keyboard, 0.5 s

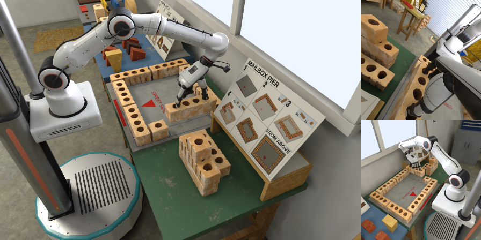R 42 793 1000, 0 100 1, -92 0 -39, 81, tips 22 -2 177, 21 136 178, 9 64 89, -14 61 79, -31 59 72. Base. Camera 961, -1 67 74, 100 1 0

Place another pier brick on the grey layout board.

> f51 s1 q1 x15
